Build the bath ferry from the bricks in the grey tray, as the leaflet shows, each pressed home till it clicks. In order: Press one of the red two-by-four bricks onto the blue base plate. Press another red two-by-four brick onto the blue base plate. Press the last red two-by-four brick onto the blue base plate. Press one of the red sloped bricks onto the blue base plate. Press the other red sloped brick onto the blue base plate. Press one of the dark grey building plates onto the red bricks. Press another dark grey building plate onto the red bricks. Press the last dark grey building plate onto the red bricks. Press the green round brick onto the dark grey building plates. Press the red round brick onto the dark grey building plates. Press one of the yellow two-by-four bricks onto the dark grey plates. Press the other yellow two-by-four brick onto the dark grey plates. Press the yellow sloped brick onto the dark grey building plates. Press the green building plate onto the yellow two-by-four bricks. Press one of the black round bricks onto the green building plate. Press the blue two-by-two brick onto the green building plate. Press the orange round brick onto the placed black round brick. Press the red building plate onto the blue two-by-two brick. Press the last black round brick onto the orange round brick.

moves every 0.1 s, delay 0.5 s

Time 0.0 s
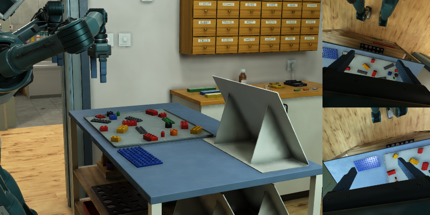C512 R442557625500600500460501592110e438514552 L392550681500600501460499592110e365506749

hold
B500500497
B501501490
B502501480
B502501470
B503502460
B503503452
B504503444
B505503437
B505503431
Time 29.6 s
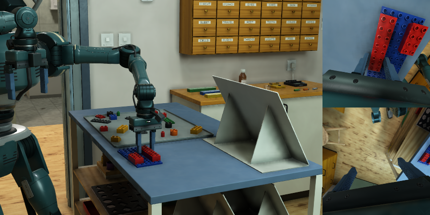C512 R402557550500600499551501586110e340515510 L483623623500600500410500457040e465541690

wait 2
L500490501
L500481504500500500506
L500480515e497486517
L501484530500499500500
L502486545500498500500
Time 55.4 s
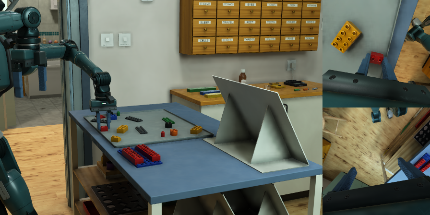C512 R402557557500600499529501596110e351514504 L433621701500600500405500470031e386540753

L504489434500495500500e551492458
L505493434499495500500e548495453
L505496434499496500500e543497449
L504499434499496500500e538497445
L504504437499496500500
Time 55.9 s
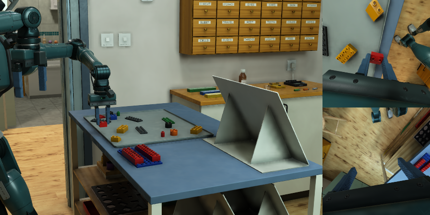C512 R402557557500600499529501596110e351514504 L435612678500600501406501465031e404538743

L504508442499496500500
L503510458
L502509474
L501505488
hold
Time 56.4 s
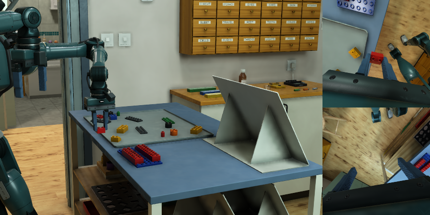C512 R402557557500600499529501596110e351514504 L438611643500600501410500457031e427537714

hold
hold
hold
hold
B504501499
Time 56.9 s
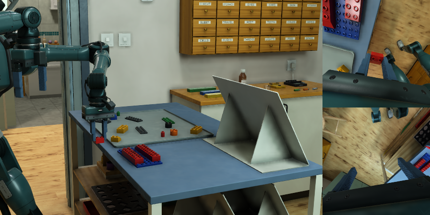C512 R402557557500600499529501596110e351514504 L439614630500600500411500455031e431539702

B516505496
B532509493
B543512490
B545512490
B538510491
B525507494
hold
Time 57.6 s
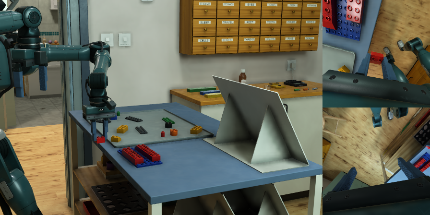C512 R405557557501600499530500596110e357514503 L443614629501600500410501456031e439539701

hold
hold
hold
hold
hold
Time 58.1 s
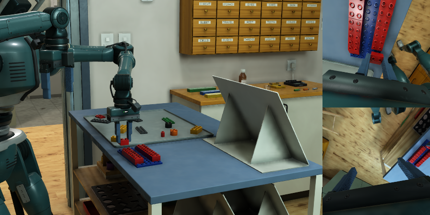C512 R424557554500600499532501595110e371514502 L464614625500600500409500459031e459539697

hold
hold
hold
L500502501
L500504501500499500500
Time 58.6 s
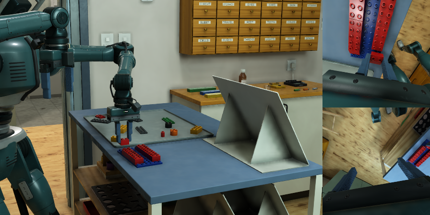C512 R423557554500600499532501595110e370514502 L463614625500600500409500459031e458539697

L501509501
L501514500
L500514499
L500511499
L500507499
L500504499
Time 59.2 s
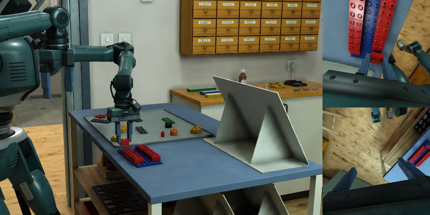C512 R423557554500600499532501595110e370514502 L463615626500600500409500458031e458541697

L500502500
hold
hold
L500506500
L500510500
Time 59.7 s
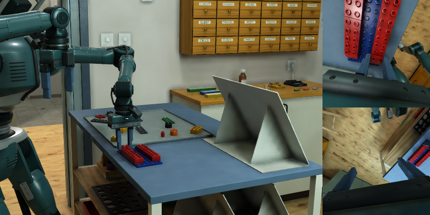C512 R423557554500600499532501595110e370514502 L463621625500600500409500458031e458543696

L500512500
L500512500
L500513500
hold
hold
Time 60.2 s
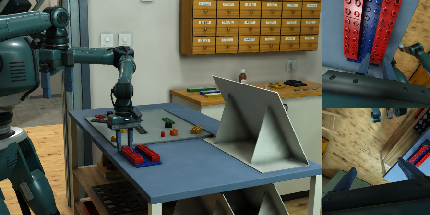C512 R423557554500600499532501595110e370514502 L463622625501600500409501458031e458544696

L500507500
L500502501500500501510
L500501500500500500507
hold
L499498500
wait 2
